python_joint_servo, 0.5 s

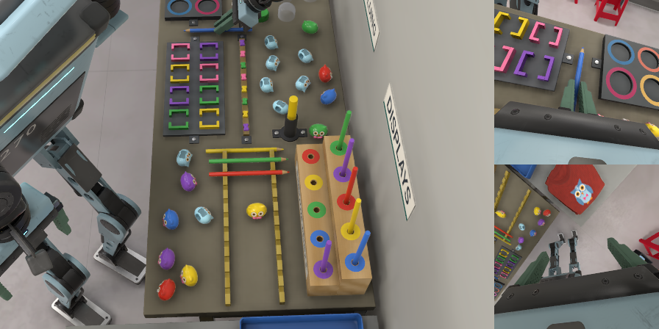R joints 132 49 -67 117 -61 115 -103, 370 -223 397, 0 0 -100, 0 -100 0, 110. L joints 105 102 -122 88 -72 92 -165, 107 589 21, -57 -41 -71, -59 81 0, 9. Torso joints 425. Camera 810 -339 1206, -29 44 -85, 83 56 0
right.servo_j([2.301, 0.848, -1.168, 2.041, -1.067, 2.010, -1.791])
right.gripper.move(0.110)
left.servo_j([1.830, 1.782, -2.129, 1.544, -1.257, 1.600, -2.879])
left.gripper.move(0.009)
torso.move(0.425)

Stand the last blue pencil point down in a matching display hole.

right.servo_j([2.297, 0.847, -1.171, 2.040, -1.072, 2.008, -1.794])
left.servo_j([1.914, 1.993, -1.812, 1.861, -1.351, 1.781, -2.659])
left.gripper.move(0.008)
torso.move(0.426)
